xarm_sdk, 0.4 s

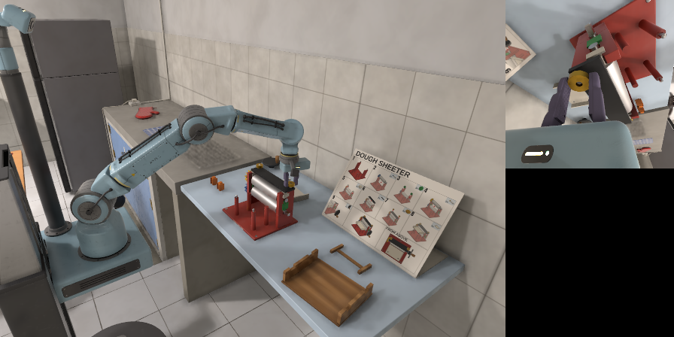R 672 -222 189, -1 -1 -100, -96 27 1, 27. Base. Camera -29 -1004 752, 51 74 -44, 82 -57 1
arm.set_servo_cartesian([671.9, -221.7, 189.0, 179.6, -0.8, -105.6])
arm.set_gripper_position(316)
base.move(0.0, 0.0, 0.0)

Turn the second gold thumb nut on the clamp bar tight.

arm.set_servo_cartesian([679.8, -212.9, 189.9, 180.3, -0.5, -155.0])
arm.set_gripper_position(4)
base.move(-0.1, 0.0, 0.0)
